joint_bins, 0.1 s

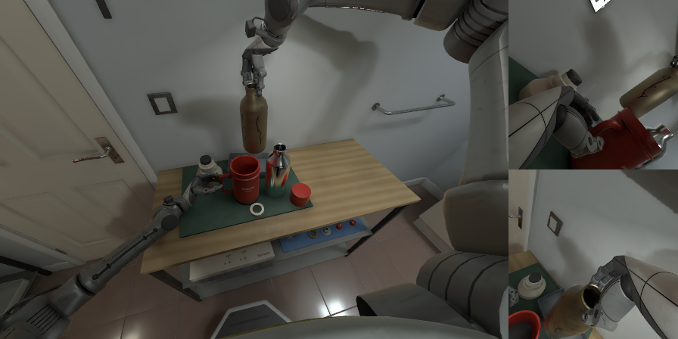R joints 111 60 -92 83 -80 59 -152, 693 -125 1289, -1 0 -100, 94 33 0, 41, tips 14 21 134, 25 78 136, 7 78 135, -11 72 131. L joints 20 39 -45 107 78 -2 54, 602 36 964, 1 -100 0, -100 -1 0, 30, tips 15 -28 134, 25 -73 135, 7 -74 135, -11 -74 131. Torso joints 799. Base. Head -11 46. Camera 136 -16 1499, 68 -14 -72, -19 -98 0

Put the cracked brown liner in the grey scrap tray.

123 126 124 126 124 121 130 64 128 128 128 128 128 128 128 128 128 128 128 128 128 128 127 128 128 129 128 74 128 128 128 128 128 128 128 128 128 128 128 128 128 128 128 128 128 128
